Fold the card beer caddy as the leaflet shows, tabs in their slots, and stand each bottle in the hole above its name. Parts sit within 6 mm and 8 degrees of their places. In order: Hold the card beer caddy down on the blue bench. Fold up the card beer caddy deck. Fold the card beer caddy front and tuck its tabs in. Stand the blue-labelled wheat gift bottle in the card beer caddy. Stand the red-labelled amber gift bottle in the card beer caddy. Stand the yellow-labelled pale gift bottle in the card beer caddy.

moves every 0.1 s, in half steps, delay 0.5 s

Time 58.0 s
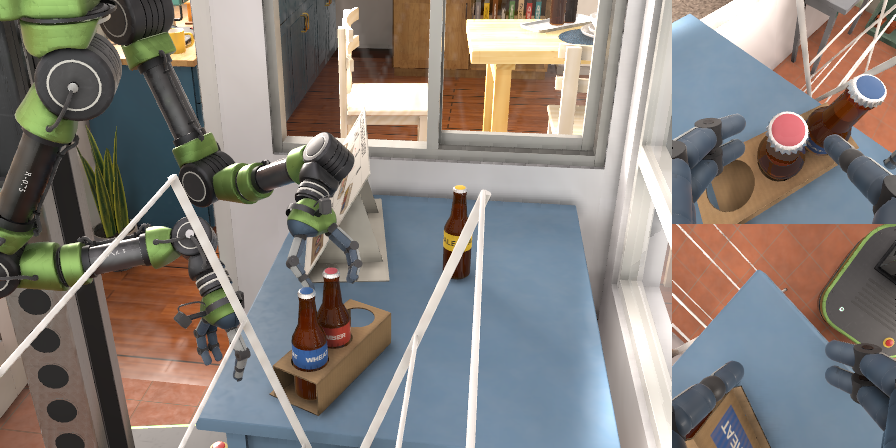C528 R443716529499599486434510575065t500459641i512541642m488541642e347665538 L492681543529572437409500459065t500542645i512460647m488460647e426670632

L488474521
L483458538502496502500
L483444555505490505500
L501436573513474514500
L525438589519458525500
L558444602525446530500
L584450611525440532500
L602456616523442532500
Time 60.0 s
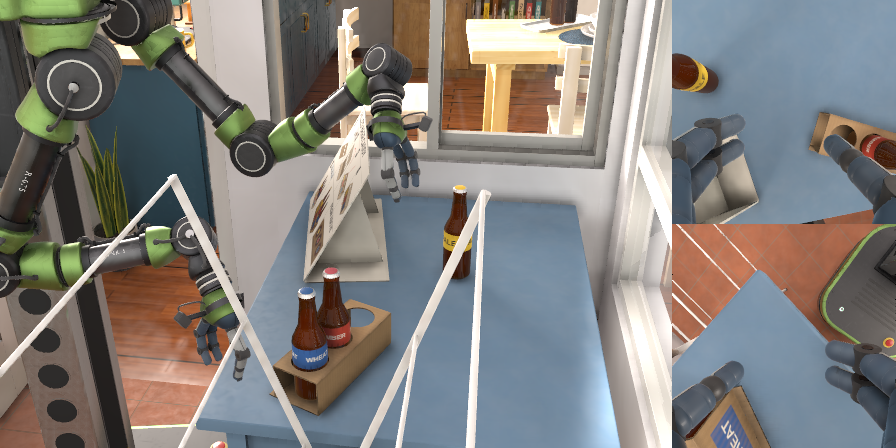C528 R443716529499599486434510575065t500459641i512541642m488541642e346665538 L535658599520597487472493404065t500542645i512460647m488460647e458651640

L554550562507464515500
L527556533504476509500
L511552514
L501536504
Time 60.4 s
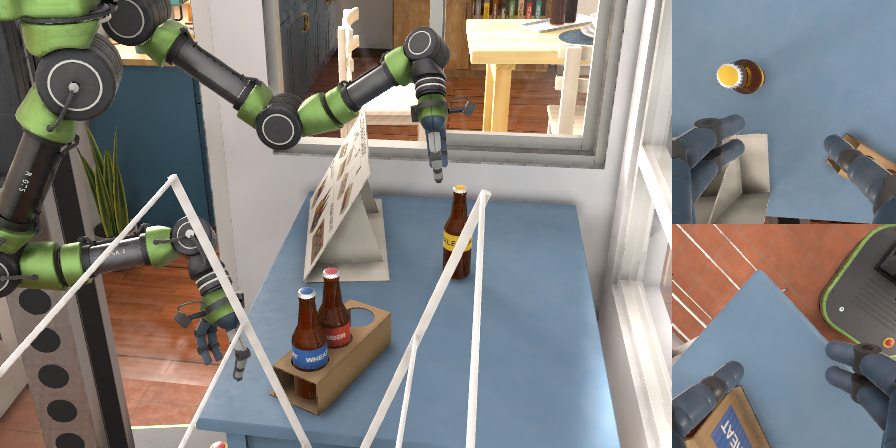C528 R443716529499599486434510575065t500459641i512541642m488541642e346665538 L551658616509599495496496400065t500542645i512460647m488460647e470638646

hold
hold
hold
hold
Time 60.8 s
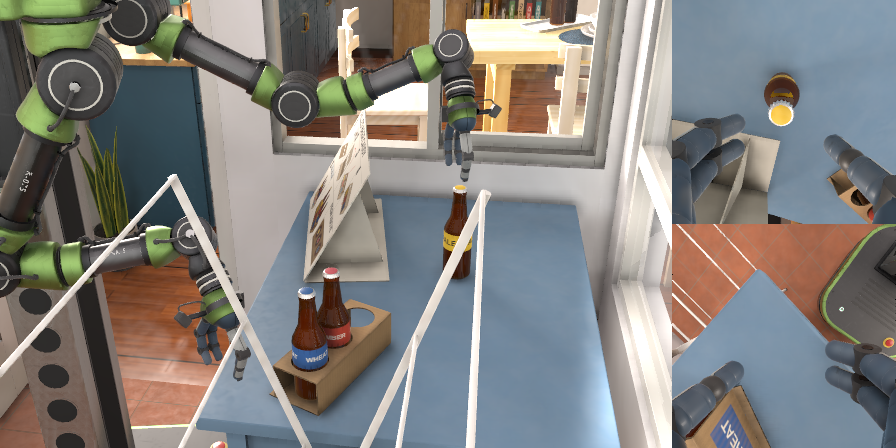C528 R443716529499599486434510575065t500459641i512541642m488541642e346665538 L560665625500600500515500401065t500542645i512460647m488460647e474632649

L498508500t500496500i500504500m500504500
L498520500t500495500i500505500m500505500
L496538501t500495500i500505500m500505500
L496550501t500495500i500505500m500505500
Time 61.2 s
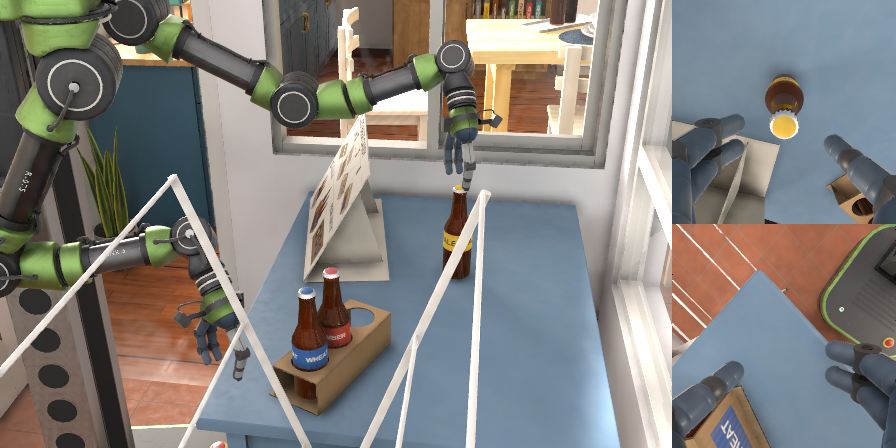C528 R443716529499599486434510575065t500459641i512541642m488541642e346665538 L560669626500600500516500401065t500542645i512460647m488460647e473633649

L496550501t500495500i500506500m500505500
L496542501t500495500i500506500m500505500
L496526501t500495500i500506500m500505500
Lt500495500i500506500m500506500
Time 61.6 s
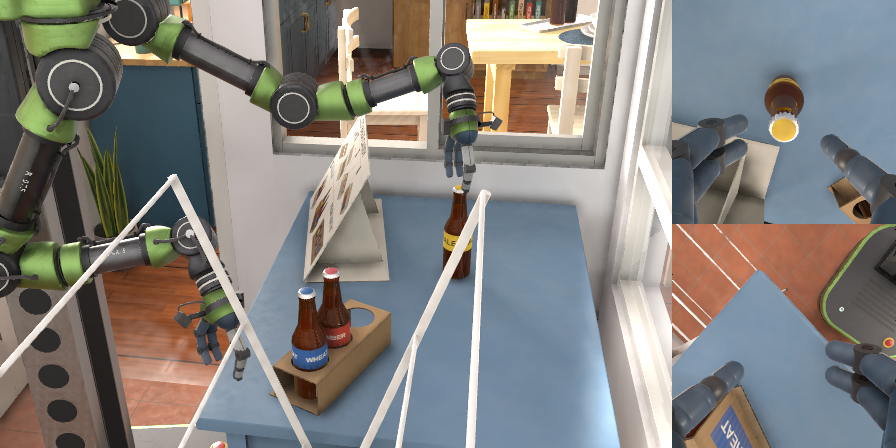C528 R443716529499599486434510575065t500459641i512541642m488541642e346665538 L560672626500600500516500401057t500538646i512464647m488464647e473634649

Lt500495500i500506500m500506500
Lt500495500i500506500m500506500
Lt500495500i500506500m500506500
Lt500495500i500506500m500506500
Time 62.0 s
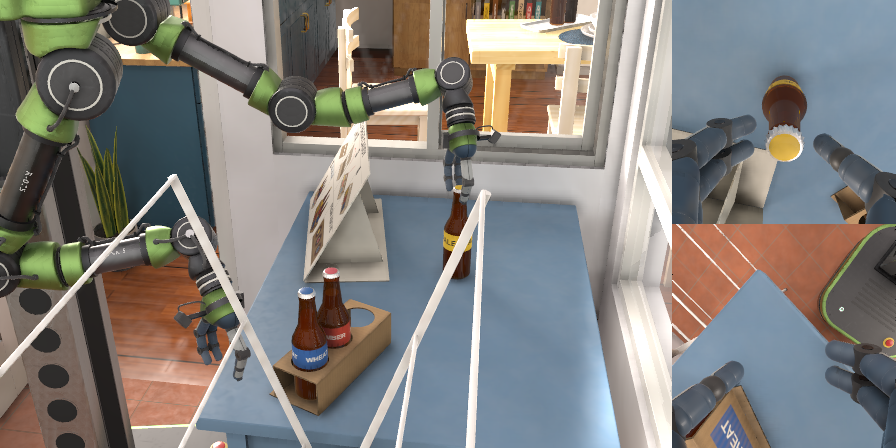C528 R443716529499599486434510575065t500459641i512541642m488541642e346665538 L560679626500600500516500401045t500532646i512471647m488469647e472636649

Lt500495500i500506500m500506500
Lt500495500i500506500m500506500
Lt500499500i500502500m500506500
Li500501499m500506500
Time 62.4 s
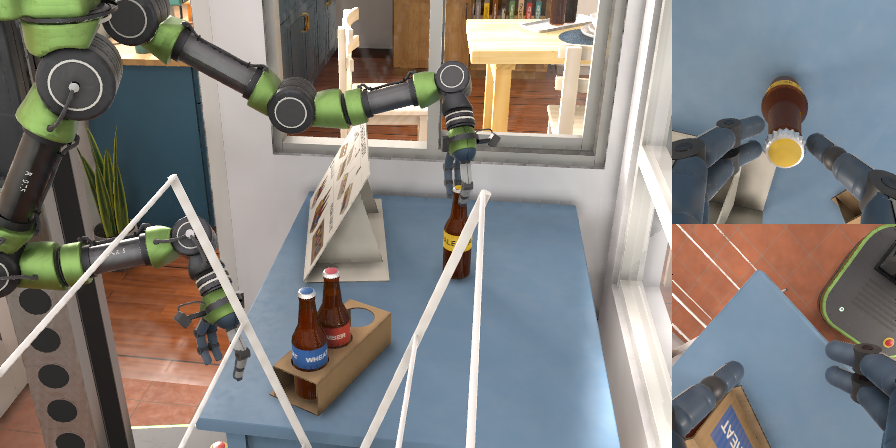C528 R443716529499599486434510575065t500459641i512541642m488541642e346665538 L560680626500600500516500401032t500526646i512478647m488476647e472636650

Lm500506500
Lt500494498i500506498m500503498
Lt500488496i500510497m500506497
Lt500485495i500512496m500508496
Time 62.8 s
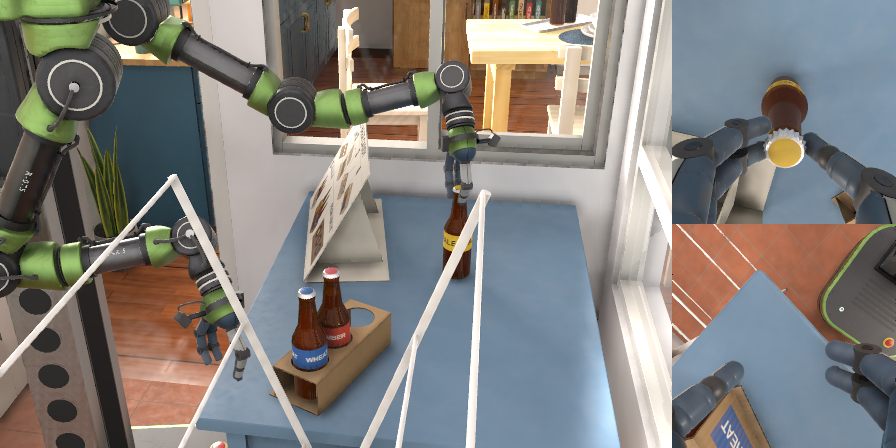C528 R443716529499599486434510575065t500459641i512541642m488541642e346665538 L560679626500600500516500401023t500522646i512481648m488483647e472636650

hold
Lt500487496
L498490500i500512496m500509496
L498474500t500487495
L495454497500498500500t500486495
L490432490500494500500t500485494i500514495m500510496
L473416471502492500500t500483494i500515495m500511496
L452414447502490500500t500483493i500516494m500512495
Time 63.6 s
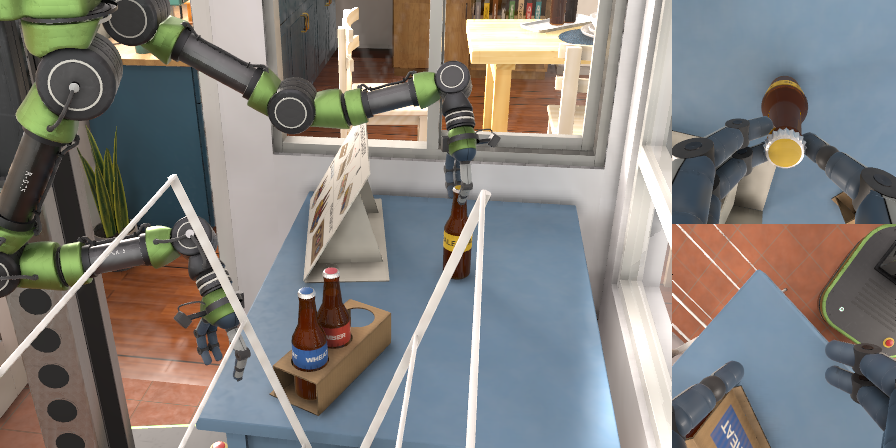C528 R443716529499599486434510575065t500459641i512541642m488541642e346665538 L560680626500600500516500401020t500521645i512482647m488486646e472636649

L432420420502490500500
L419428405500492500500
L411436396500494500500
L406442393
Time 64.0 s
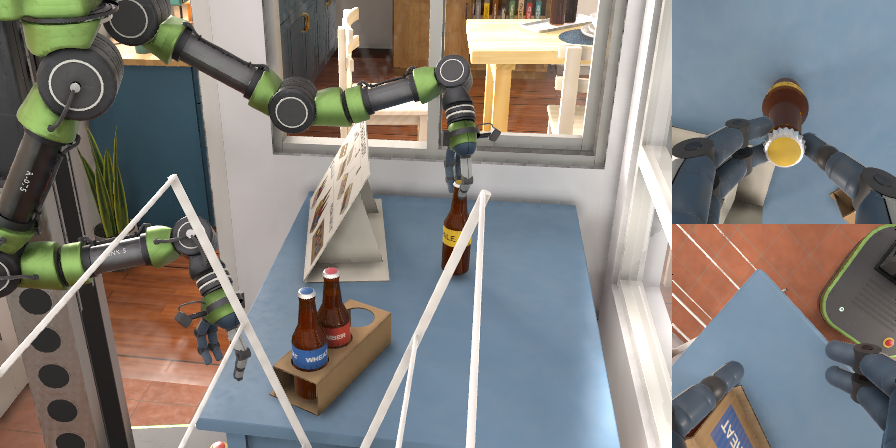C528 R443716529499599486434510575065t500459641i512541642m488541642e346665538 L560673625500600500518500402019t500521645i512482647m488486646e472636649

L406448391
L403454389500500502500
L403458389
L401462388500502502500
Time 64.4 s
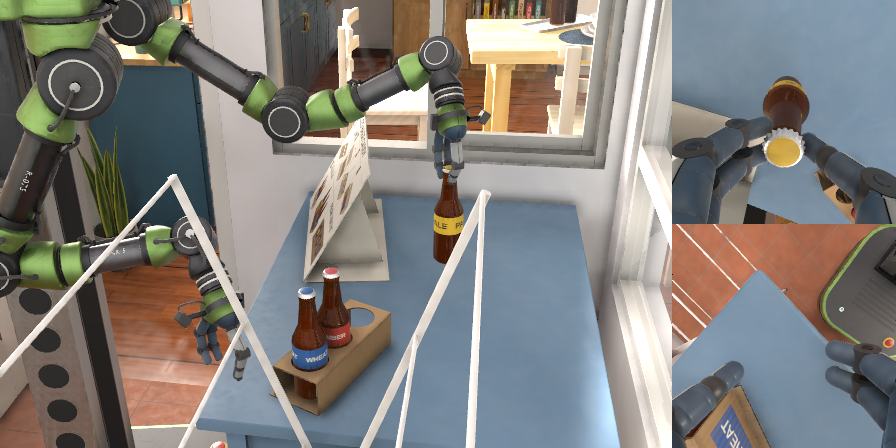C528 R443716529499599486434510575065t500459641i512541642m488541642e346665538 L550661613500600501523501403019t500520645i512482647m488486646e467641642

L403466387
L401472388
L401480388
L401490386500500500500
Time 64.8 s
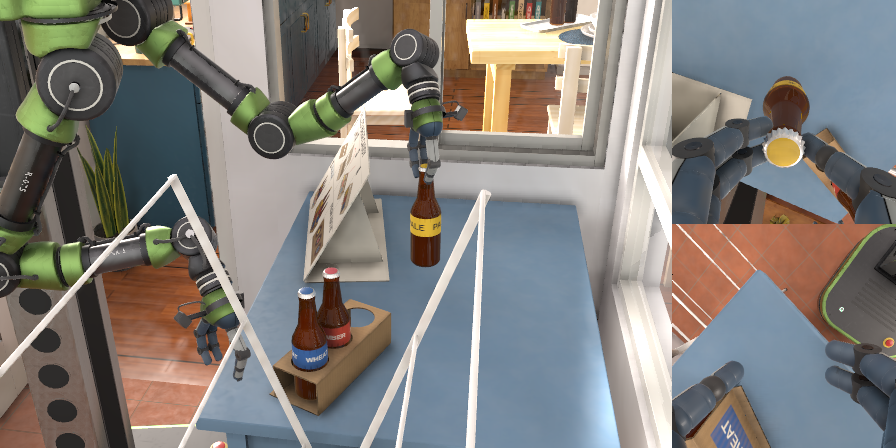C528 R443716529499599486434510575065t500459641i512541642m488541642e346665538 L535654596500600501524501403019t500520645i512482647m488486646e461646633

L407502395502496500500
L417516407502490500500
L437528433500488502500
L461534461
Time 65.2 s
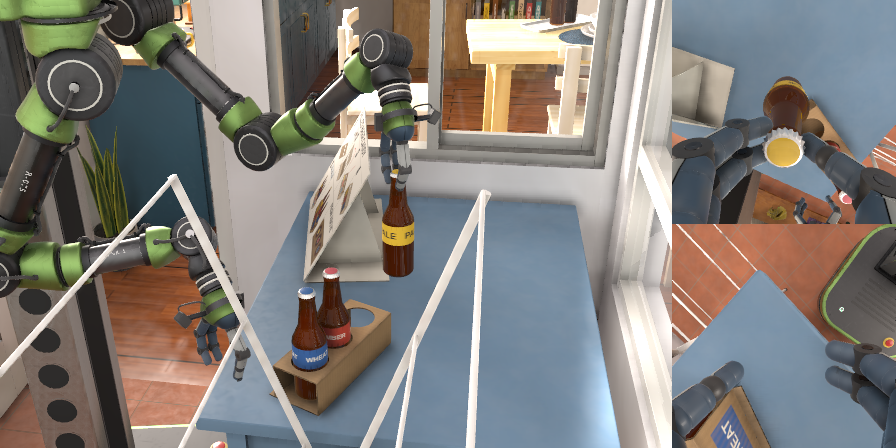C528 R443716529499599486434510575065t500459641i512541642m488541642e346665538 L520650578500600502523502403019t500520645i512482647m488486646e455648623

L482530483
L493518495500498500500
L496506501
hold
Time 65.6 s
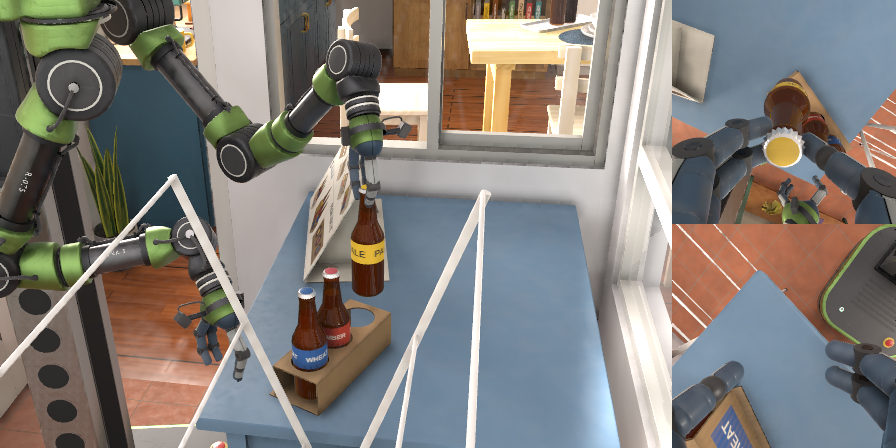C528 R443716529499599486434510575065t500459641i512541642m488541642e346665538 L506651561500600503526503403019t500520645i512482647m488486646e447651615

hold
hold
hold
hold
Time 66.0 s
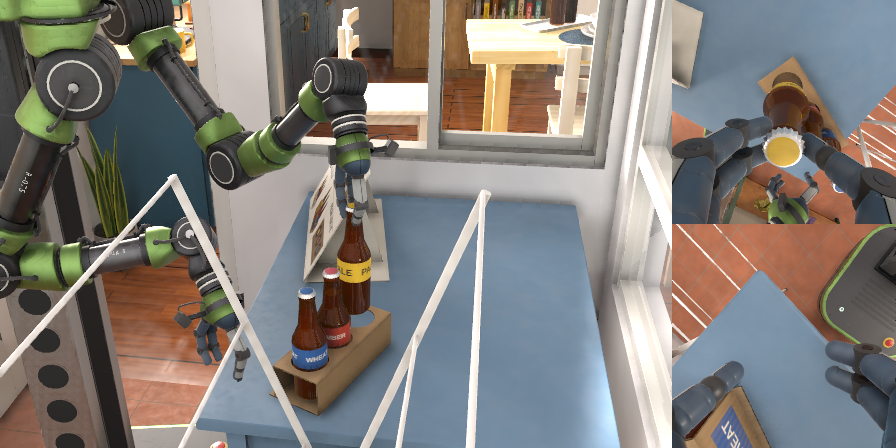C528 R443716529499599486434510575065t500459641i512541642m488541642e346665538 L503656558499600503529503404019t500520645i512482647m488486646e444653615

L499496504
hold
hold
hold
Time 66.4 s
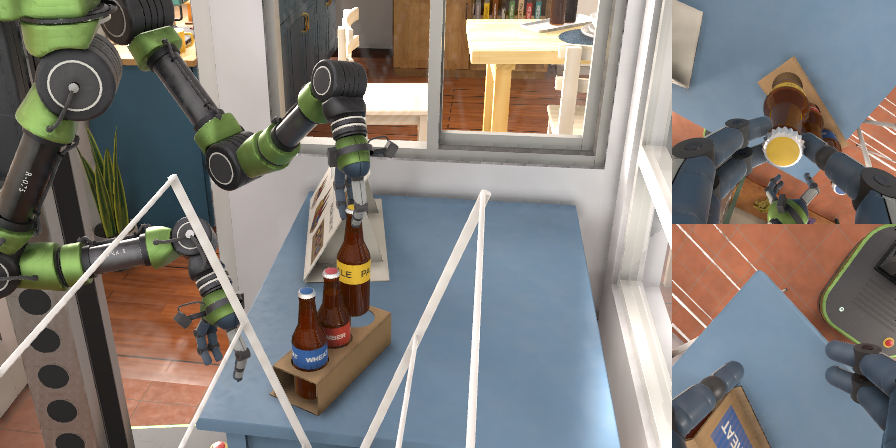C528 R443716529499599486434510575065t500459641i512541642m488541642e346665538 L502656558499600503529503404019t500520645i512482647m488486646e444653615

L498504502502500498500
L498514502501500496500
L498526502
L498536502501500496500
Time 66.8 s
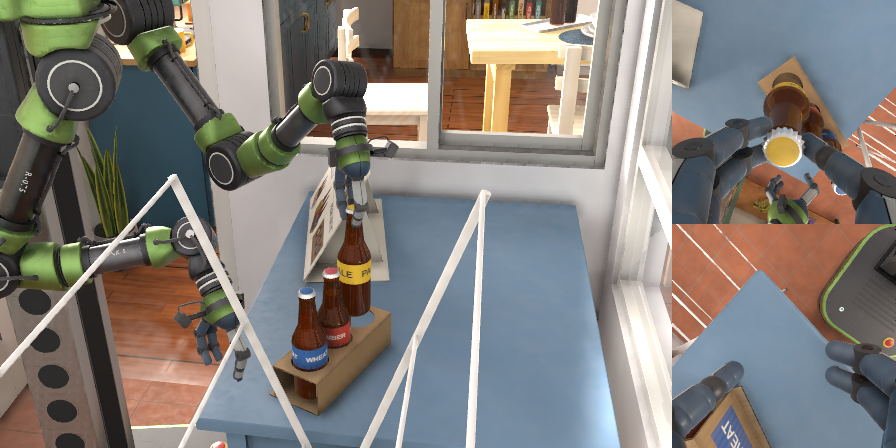C528 R443716529499599486434510575065t500459641i512541642m488541642e346665538 L502656558499600503529503404019t500520645i512482647m488486646e444653615

L499552504
L496566503
L496578503
L496576503
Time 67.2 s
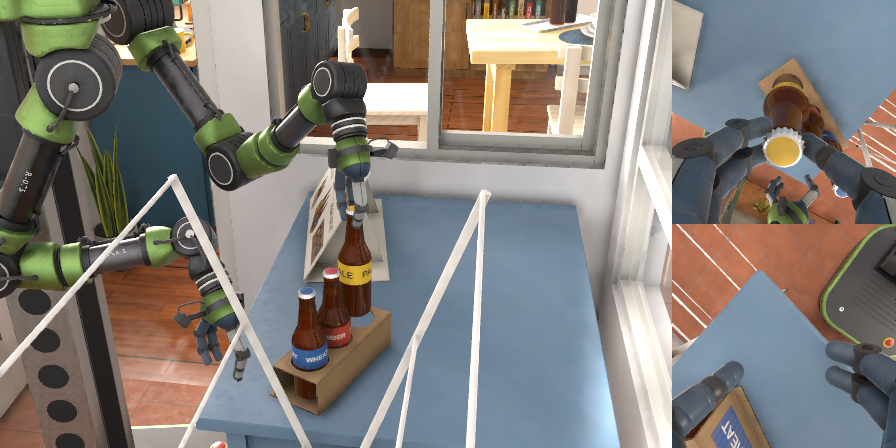C528 R443716529499599486434510575065t500459641i512541642m488541642e346665538 L503658558500600503529503404019t500520645i512482647m488486646e443654616

L496564503
L496546503
L496526503
hold
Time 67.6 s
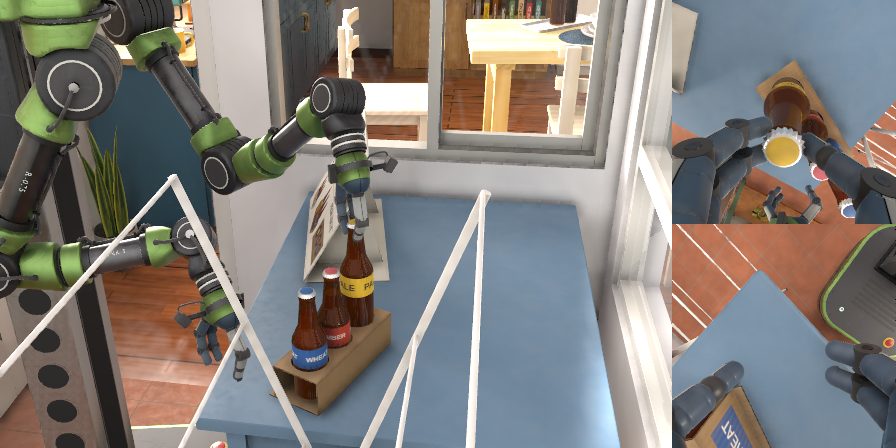C528 R443716529499599486434510575065t500459641i512541642m488541642e346665538 L503668558501600504529503404019t500520645i512482647m488486646e439658618

Lt500485494i500517493
hold
hold
L498498502t500488496i500513495m500509496
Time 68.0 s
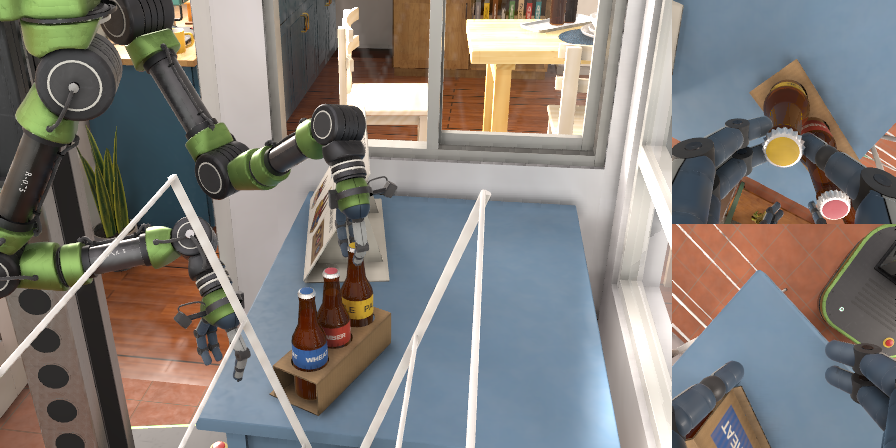C528 R443716529499599486434510575065t500459641i512541642m488541642e346665538 L503677558501600504529503404019t500520645i512482647m488486646e436661621

Lt500496499i500504499m500503499
Lt500501500i500499500m500499500
Lt500502500i500498500m500498500
Lt500503500i500497500m500497500
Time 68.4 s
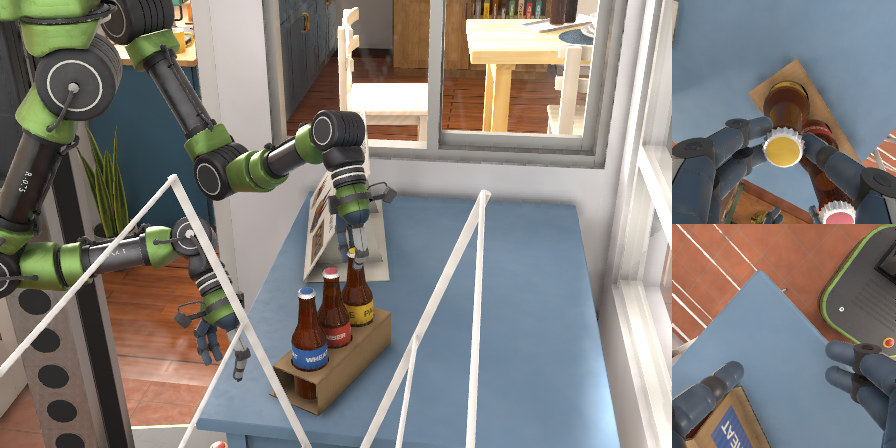C528 R443716529499599486434510575065t500459641i512541642m488541642e346665538 L503679558501600504529503404019t500520645i512482647m488486646e436661621

Lt500503500i500496500m500496500
Lt500512500i500487499m500485500
Lt500519500i500481499m500477500
Lt500514500
hold
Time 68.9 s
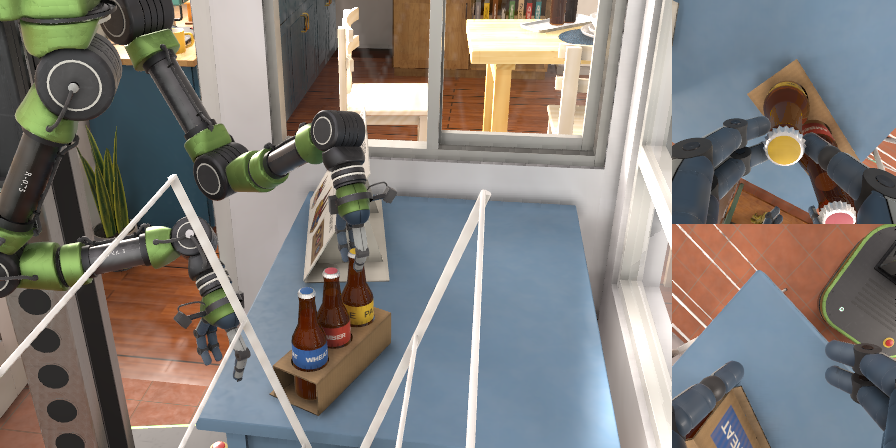C528 R443716529499599486434510575065t500459641i512541642m488541642e346665538 L503678558502600504529503404026t500524645i512479647m488483646e436661621

hold
hold
hold
hold
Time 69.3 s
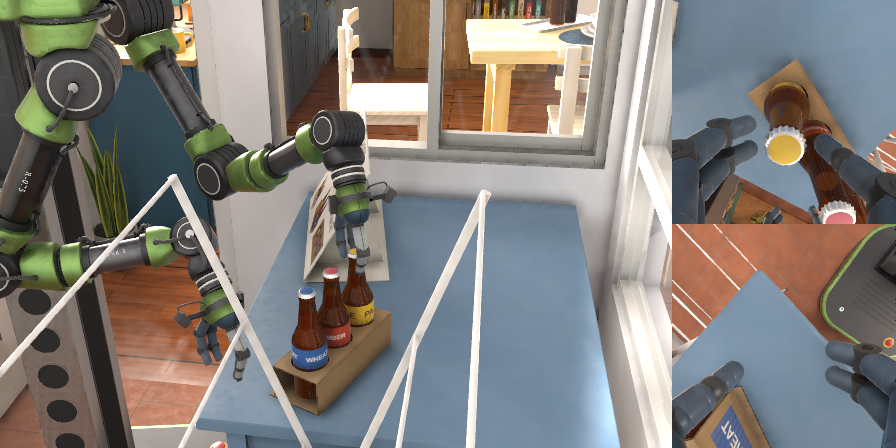C528 R443716529499599486434510575065t500459641i512541642m488541642e346665538 L503679558501600504529503404059t500539645i512463647m488464647e436661621

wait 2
L498496502
R496498501 L498486500
R491498498500500498500 L498470500
R487498497498498498500 L498450498
R480498494497498496500 L498432500
R476496493 L508422507500502498500
R469496490497498496500 L521416512499504496500
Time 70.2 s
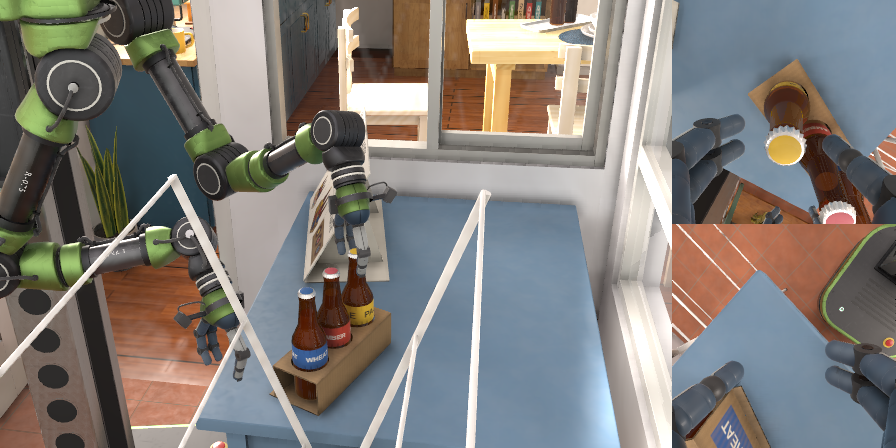C528 R443716529499599486434510575065t500459641i512541642m488541642e346665538 L503678558501600504529503404064t500541645i512460646m488460646e436661621

R465496487497498496500 L539414522501504494500
R465496487497496495500 L553414528501504494500
R467496489 L560414534501504494500
R472496492497498496500 L560420534501504494500
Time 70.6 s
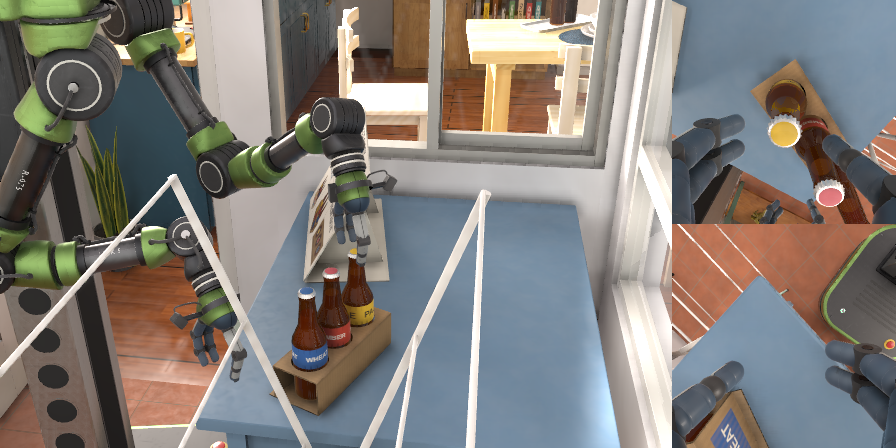C528 R441716528500599485434512574065t500459641i512541642m488541642e343663538 L503669558502600504529503404064t500541645i512460646m488460646e439658619

R478496494 L549432531
R485498497 L535450523
R489498498 L519470514500502498500
hold
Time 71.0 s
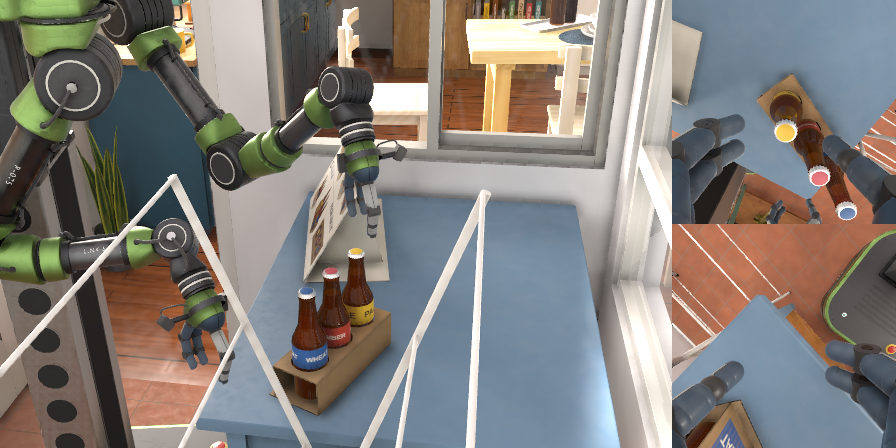C528 R436716526503599484433514573065t500459641i512541642m488541642e337658539 L510656561505600504527502404064t500541645i512460646m488460646e447652617

L501492504
hold
hold
L498498502
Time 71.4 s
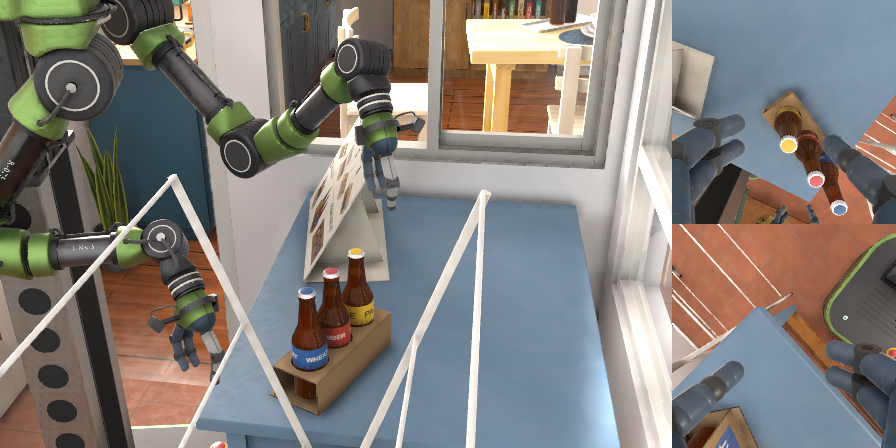C528 R433716524504598483433515573065t500459641i512541642m488541642e333655540 L518647565507600504525502403064t500541645i512460646m488460646e453646616

hold
hold
hold
R496498503
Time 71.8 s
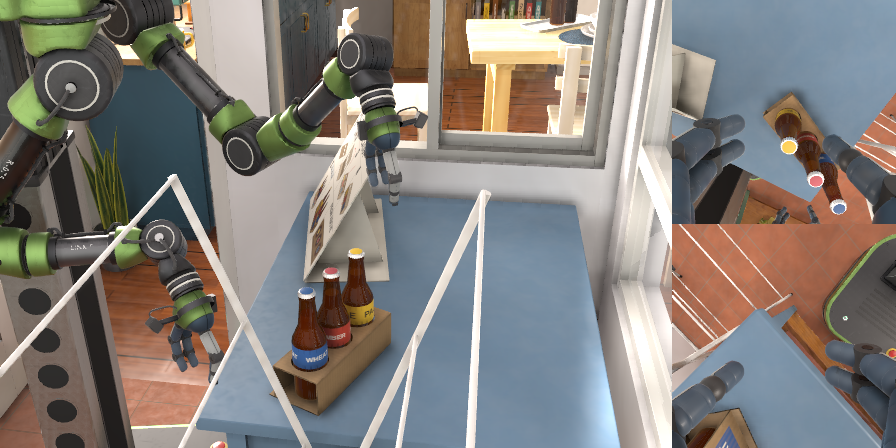C528 R433715524504598483433515573065t500459641i512541642m488541642e333655540 L518647565507600504525502403064t500541645i512460646m488460646e453645616

hold
hold
hold
hold
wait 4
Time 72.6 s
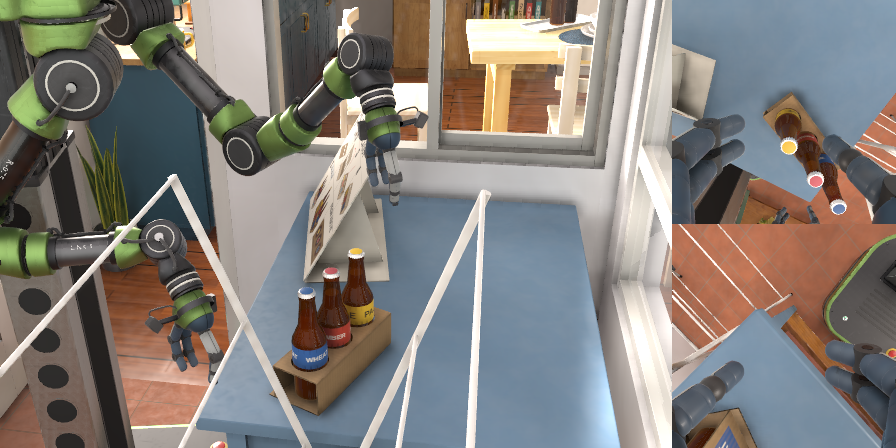C528 R433715525504598483433515573065t500459641i512541642m488541642e333655539 L518647565507600504525502403064t500541645i512460646m488460646e453645616

hold
hold
hold
hold
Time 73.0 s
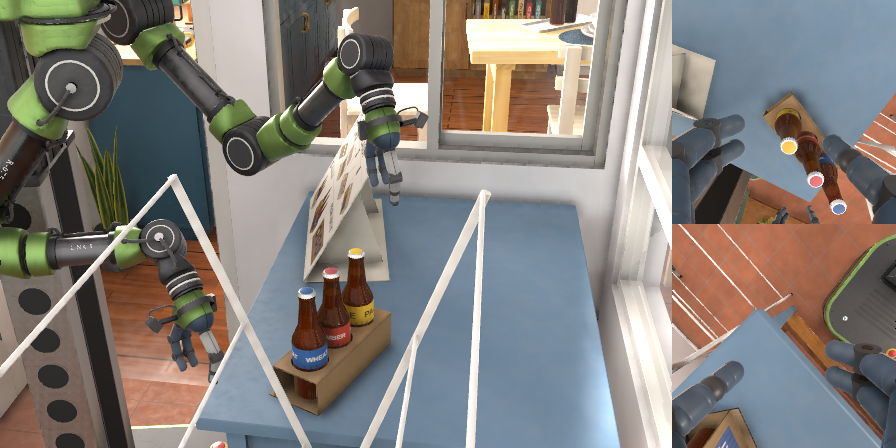C528 R433715525504598483433515573065t500459641i512541642m488541642e333655539 L518647565507600504525502403064t500541645i512460646m488460646e453645616

hold
hold
hold
hold
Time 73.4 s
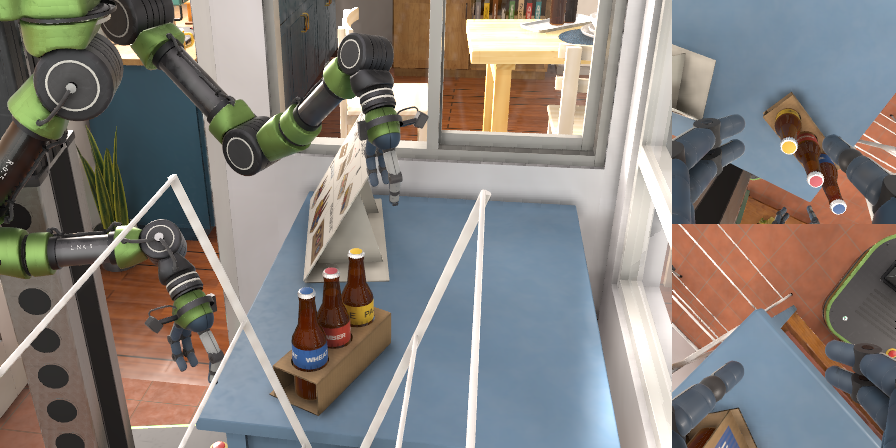C528 R433715525504598483433515573065t500459641i512541642m488541642e333655539 L518647565507600504525502403064t500541645i512460646m488460646e453645616

done
